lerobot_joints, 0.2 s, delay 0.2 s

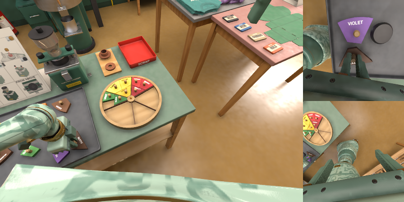R joints 134 46 -92 110 -103 132 -160, 362 -197 1285, 0 0 -100, 0 -100 0, 110. L joints -10 63 -21 133 77 -100 8, 252 320 842, 1 -1 -100, 93 36 0, 13. Torso joints 375. Base. Camera 122 5 1397, 53 4 -85, 8 -100 0
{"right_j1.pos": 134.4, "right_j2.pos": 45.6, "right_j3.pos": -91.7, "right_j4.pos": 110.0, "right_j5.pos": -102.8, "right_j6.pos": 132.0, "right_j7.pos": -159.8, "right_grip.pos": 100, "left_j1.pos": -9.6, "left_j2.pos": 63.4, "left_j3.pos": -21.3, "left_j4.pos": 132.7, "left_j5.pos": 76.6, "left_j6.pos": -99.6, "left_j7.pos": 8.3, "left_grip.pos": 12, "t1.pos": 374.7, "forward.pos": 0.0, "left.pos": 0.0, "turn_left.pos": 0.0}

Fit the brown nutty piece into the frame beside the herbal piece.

{"right_j1.pos": 134.4, "right_j2.pos": 45.6, "right_j3.pos": -91.7, "right_j4.pos": 109.9, "right_j5.pos": -102.8, "right_j6.pos": 132.1, "right_j7.pos": -159.9, "right_grip.pos": 100, "left_j1.pos": -4.6, "left_j2.pos": 68.6, "left_j3.pos": -20.4, "left_j4.pos": 138.8, "left_j5.pos": 86.3, "left_j6.pos": -104.7, "left_j7.pos": 10.2, "left_grip.pos": 0, "t1.pos": 374.4, "forward.pos": -0.1, "left.pos": 0.0, "turn_left.pos": 0.0}
